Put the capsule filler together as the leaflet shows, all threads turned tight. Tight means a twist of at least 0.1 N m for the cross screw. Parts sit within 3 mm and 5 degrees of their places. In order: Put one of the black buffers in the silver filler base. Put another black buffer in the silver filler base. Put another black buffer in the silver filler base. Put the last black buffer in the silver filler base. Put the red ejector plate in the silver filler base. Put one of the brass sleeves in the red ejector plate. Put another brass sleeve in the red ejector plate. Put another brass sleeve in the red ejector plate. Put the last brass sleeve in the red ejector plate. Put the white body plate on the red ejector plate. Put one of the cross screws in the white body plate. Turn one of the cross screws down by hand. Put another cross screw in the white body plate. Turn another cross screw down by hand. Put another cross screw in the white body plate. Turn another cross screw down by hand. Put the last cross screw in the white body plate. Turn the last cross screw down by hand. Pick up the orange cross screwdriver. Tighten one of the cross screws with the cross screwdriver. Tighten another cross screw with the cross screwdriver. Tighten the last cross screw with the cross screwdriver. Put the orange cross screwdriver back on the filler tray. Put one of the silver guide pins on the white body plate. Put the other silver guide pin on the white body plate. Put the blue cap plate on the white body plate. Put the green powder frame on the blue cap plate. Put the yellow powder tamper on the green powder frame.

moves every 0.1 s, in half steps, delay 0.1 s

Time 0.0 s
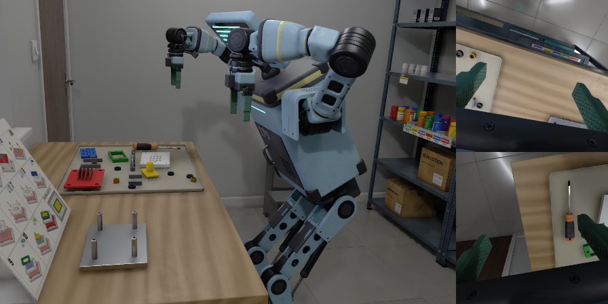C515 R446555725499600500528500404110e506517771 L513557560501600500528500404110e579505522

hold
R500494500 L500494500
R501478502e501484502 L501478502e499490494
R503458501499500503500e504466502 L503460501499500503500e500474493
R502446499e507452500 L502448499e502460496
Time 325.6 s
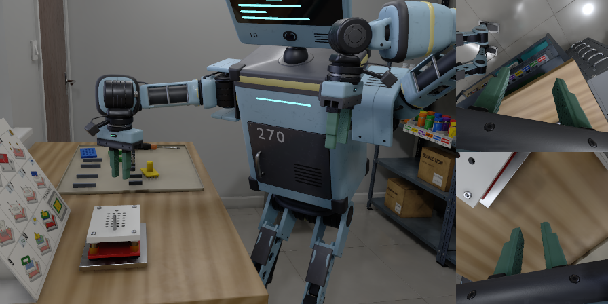C515 R433592522500600500408500540024e421551597 L561551464500600500442500418056e637491472

R476510611
R474512612
R473510610
R470510609
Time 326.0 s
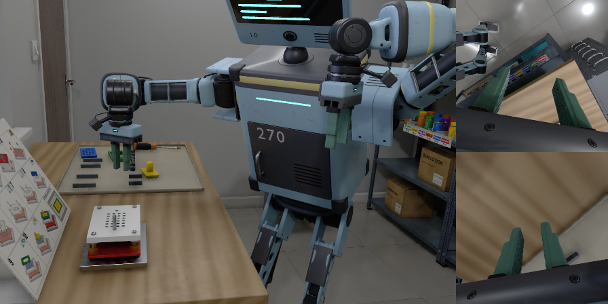C515 R428594546500600500408500540024e423548622 L561551463500600500442500418056e637491472

R468510609
R465510608500498500500
R468510609
R473510610
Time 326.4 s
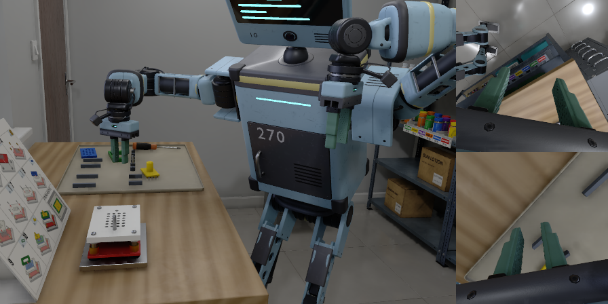C515 R422596566500600500408500539024e429543640 L561551464500600500442500418056e637491472

R476510611
R481510612
R486510612e573464570
R489510612e576468564
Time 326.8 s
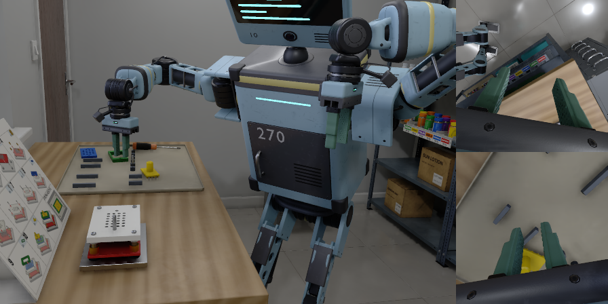C515 R417599591500600500408500539024e443534659 L561551464500600500442500418056e637491472

R493510612500498500500e576472556
R495510611e577474549
R497510607e571478539
R500508592e561484531
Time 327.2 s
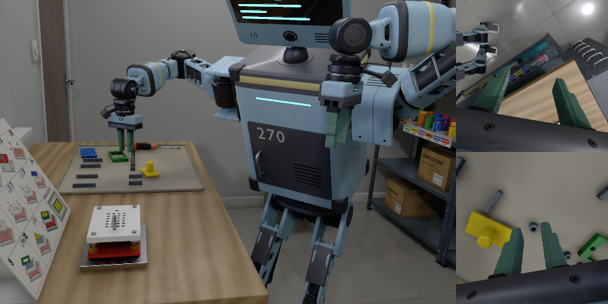C515 R416601618500600500408500538024e464526674 L561552464500600500442500418056e636491472

R500504566
R500504538
R499502517
hold
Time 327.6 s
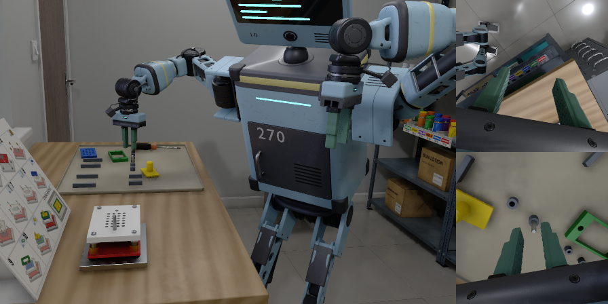C515 R416602627500600500408500538024e470525677 L561551464500600500442500418056e637491472

hold
hold
R506516510
R511534519
R508548516
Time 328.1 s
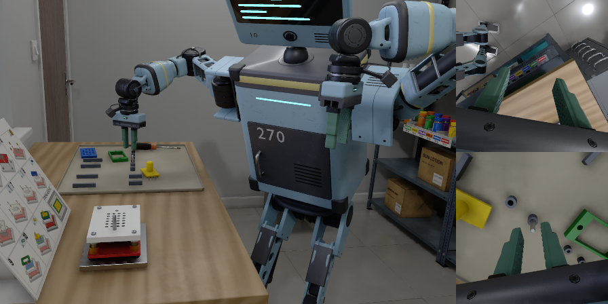C515 R416603628500600500408500538024e470525677 L561551463500600500442500418056e636491472

R502550508
R500536500e489512497
R502520499
hold
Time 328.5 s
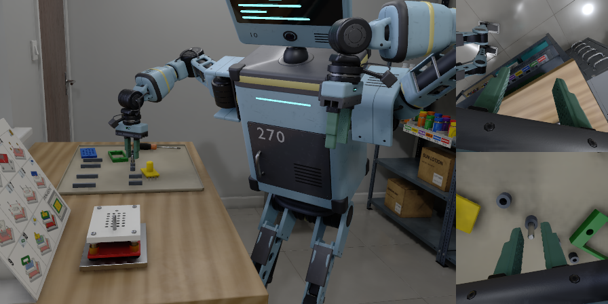C515 R417613630500600500408500538024e469526677 L561551464500600500442500418056e636491472

R500502500
hold
R499500498500500500477
R500500500
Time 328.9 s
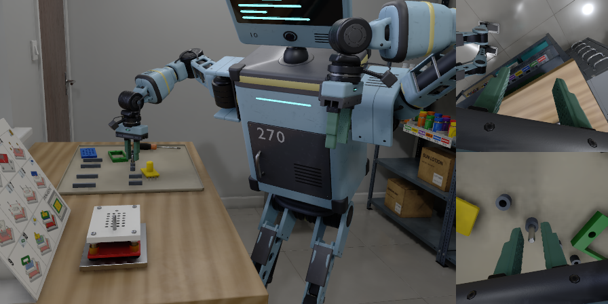C515 R417614630500600500408500538024e469526677 L561551464500600500442500418056e637491472

hold
hold
hold
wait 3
R500482500
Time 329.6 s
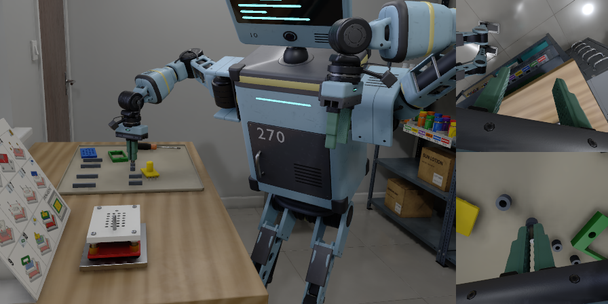C515 R417614630500600500408500538007e469526677 L561551463500600500442500418056e636491472

R500464496
R498446478
R496440451e484500493
R494458421e455512480
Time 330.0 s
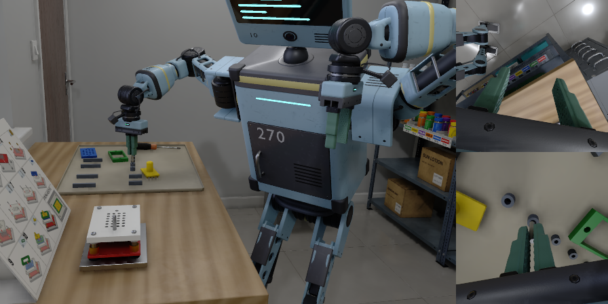C515 R417605627500600500408500538007e469525676 L561551464500600500442500418056e636491472

R493480396e430520465
R494492387e418524454
R499494386e418528447
R506492386e421534443
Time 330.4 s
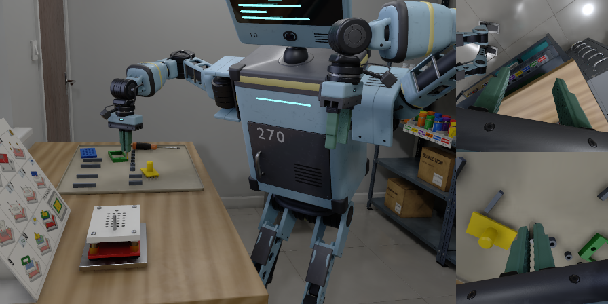C515 R416600608500600500408500538007e457528670 L561551463500600500442500418056e636491472

R511492388
R519492388
R527494390
R531490390
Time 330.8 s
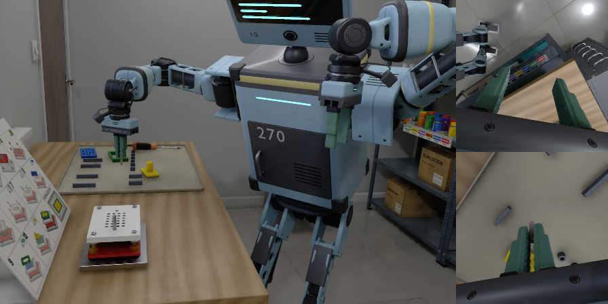C515 R418599584500600500408500539007e441536657 L561551464500600500442500418056e636490472

R535490392
R533492393
R530492391
R527492390
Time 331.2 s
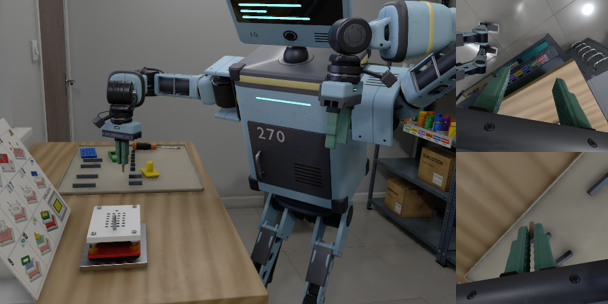C515 R425597560500600500408500539007e428545637 L561551464500600500442500418056e636490472

R526492388
R524492389e481520380
R521492389e489514382
R521492389e498510382
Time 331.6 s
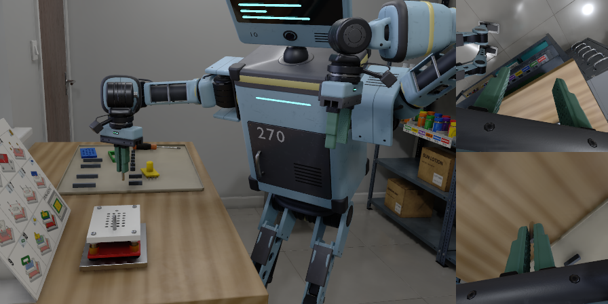C515 R431595533501600500408501539007e421552606 L561551463500600500442500418056e636490472

R521492389e507508384
R519490388e515502386
R519492388e523498388
R516492392
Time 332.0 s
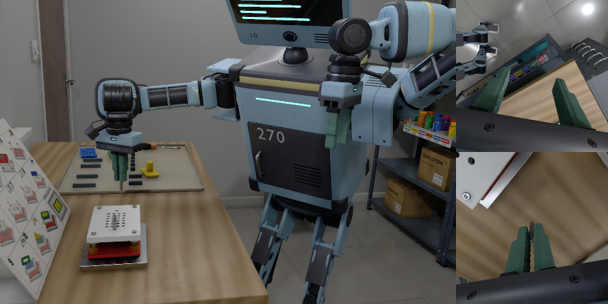C515 R435593509501600500408501539007e424553581 L561551464500600500442500418056e636491472

R515494402
R511496426
R508496451
R503498477
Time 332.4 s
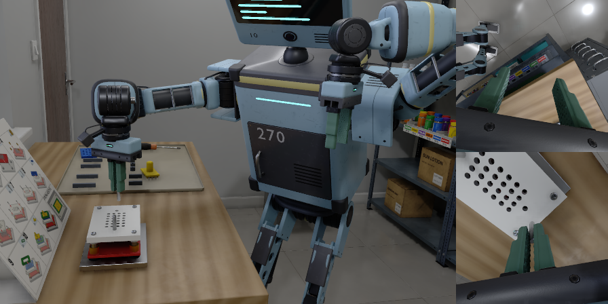C515 R438591490501600500408501539007e430551565 L561551463500600500442500418056e636491472

hold
hold
R500500500
R500502500
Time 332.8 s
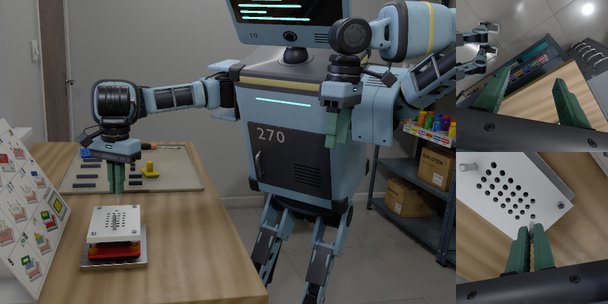C515 R438591489501600500408501539007e430551564 L561551464500600500442500418056e636491472

R497510499
R496520500
R497524499
R500520500
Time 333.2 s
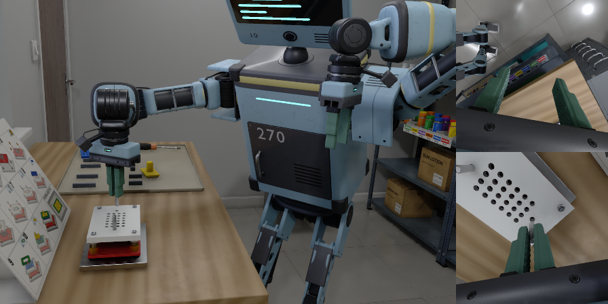C515 R438595488501600500408501539007e430553564 L561551464500600500442500418056e636491472

R500518500
R500518500
R500518500
R500518500
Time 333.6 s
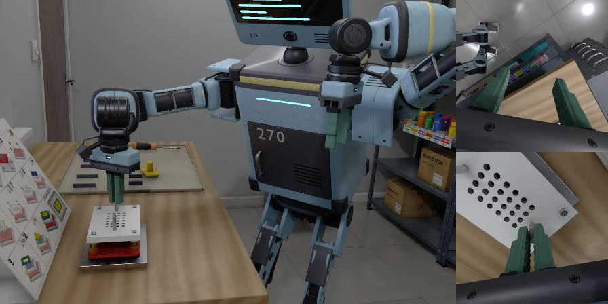C515 R438599488501600500408501539007e430555564 L561551464500600500442500418056e637491472

hold
hold
hold
R500504500500500500516
hold
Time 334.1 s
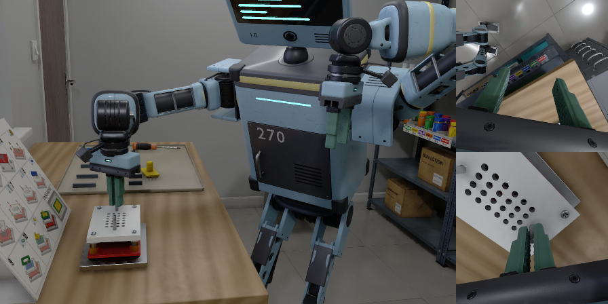C515 R438599488501600500408501539008e430555565 L561551464500600500442500418056e636491472

hold
hold
R500496500
R500482500
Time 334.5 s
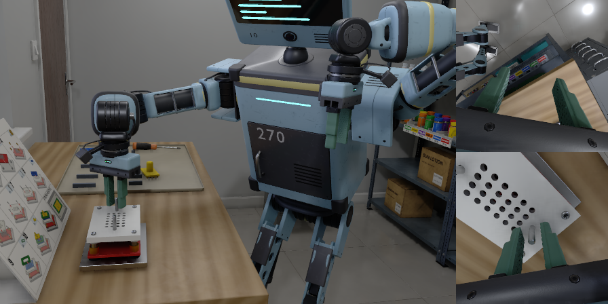C515 R438600488501600500408501539023e430555565 L561551464500600500442500418056e636491472

R499464503
R493442516500498500500
R486434534502496499504e483462527
R474458565502492499500e471472560
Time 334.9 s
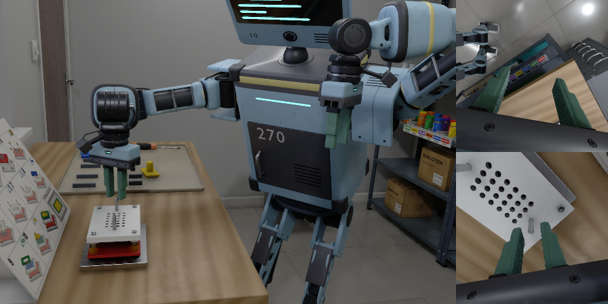C515 R437591491501600500407501538023e428550567 L561551463500600500442500418056e636491472

R463492593500488500506
R457512606500486500500
R457510606500486500503
R459512607502486499500
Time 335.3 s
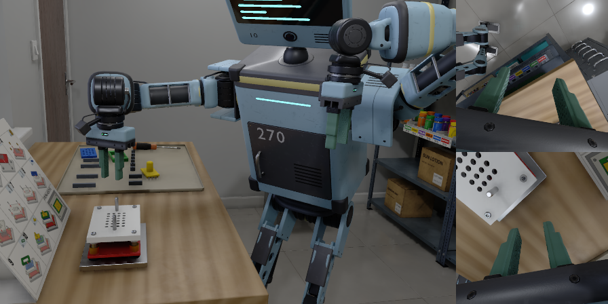C515 R429589510500600500404500529033e422550588 L561551464500600500442500418056e637491472

R459512607502488499503
R458512605500488500500
R458512605500486500503
R458510605502486499500
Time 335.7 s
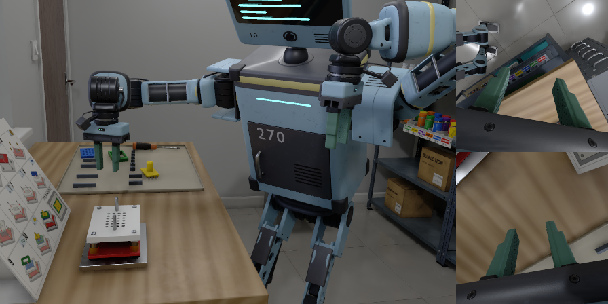C515 R420591533500600500402500520039e421549612 L561551463500600500442500418056e637491472

R458512605502488499503
R458512605500488500500
R458512605500488500503
R458512605500486500500
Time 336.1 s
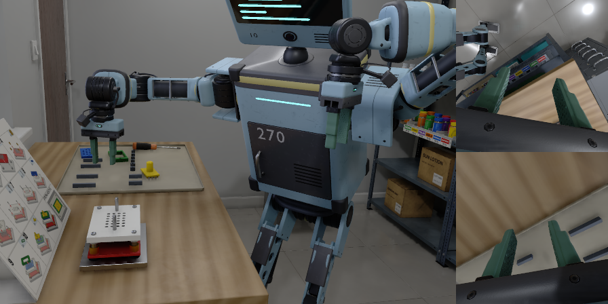C515 R412594556500600500401500510045e426545634 L561551463500600500442500418056e637491472

R458512605500486500503
R458510605502488499500
R458510605502488499503
R458512605500486500500
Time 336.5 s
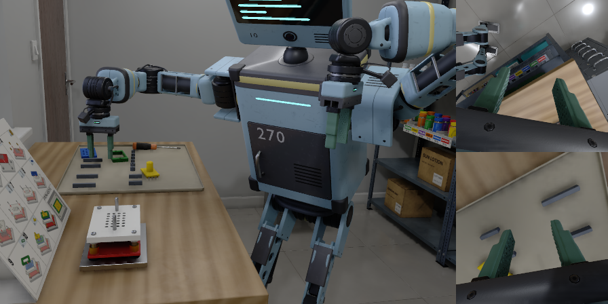C515 R403596579500600500400500501051e435539650 L561551464500600500442500418056e637491472

R459512607500486500500e542484554
R457510606500488500500e540486546
R456512604500488500505e538484540
R458514605500486500500e533486531
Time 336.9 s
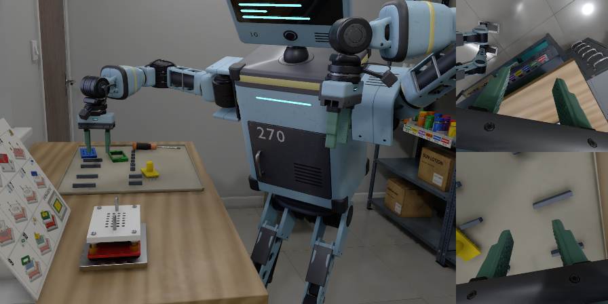C515 R395598599500600500400500492051e442536659 L561551464500600500442500418056e637490472

R458510605500486500503e527492526
R459510607500486500500
R458512605500486500503
R458512605500486500500
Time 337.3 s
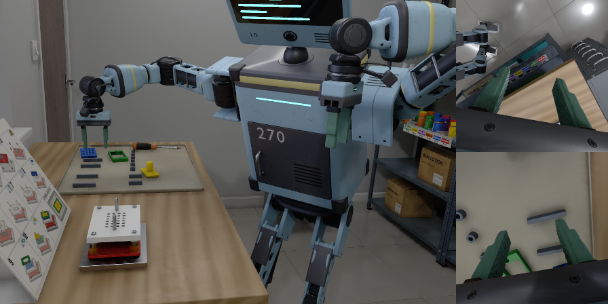C515 R385601625501600500402501481062e449533665 L561551464500600500442500418056e637491472

R458512605501488502503
R461510601501488502500
R463510590500488500500e492514495
R472508569500490500500
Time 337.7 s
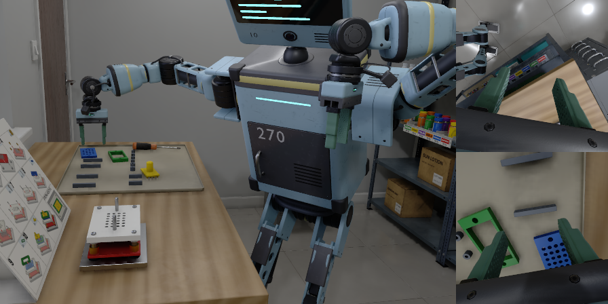C515 R376604647501600500404501472065e449534665 L561551464500600500442500418056e637491472

R479504546501494502500
R490502522
hold
hold
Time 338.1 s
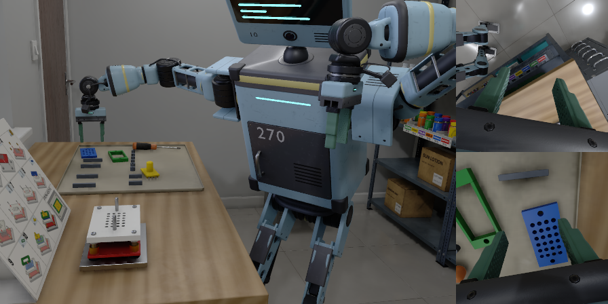C515 R373605655500600500405500468065e448535664 L561551464500600500442500418056e636490472

R500500500 B499499500
B495495505
B488488512
B482482517
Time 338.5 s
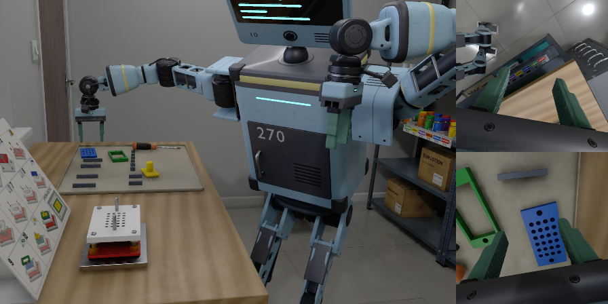C515 R371604654500600501406500467065e446535666 L562552466500600500444500417056e638490476

B482483516
B489490510
hold
hold
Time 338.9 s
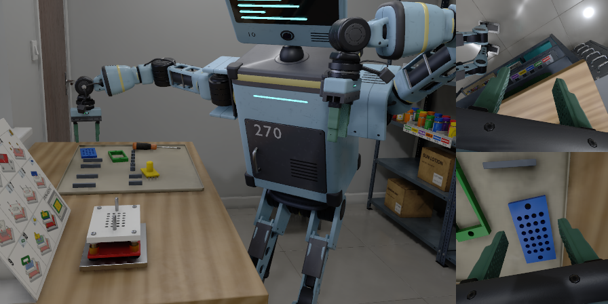C515 R367605657500600500407500464065e442535669 L564551475500600499446500416056e640490486

hold
hold
hold
hold
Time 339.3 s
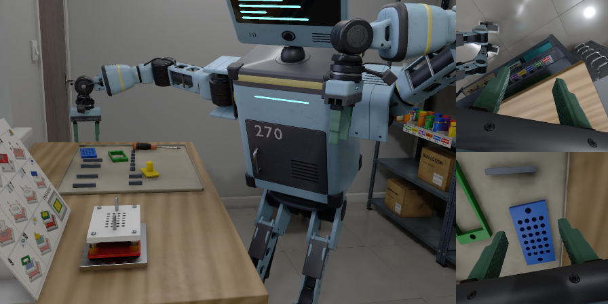C515 R368605656500600500407500464065e442535668 L564551474500600500446500416056e640490485

hold
hold
hold
R503532505500502500500
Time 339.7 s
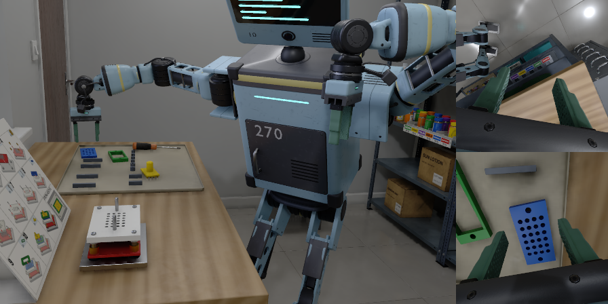C515 R368605656500600500407500464065e442535668 L564551473500600500446500416056e640490485

R506562506
R505568504500502500500
R501554502
R500536500
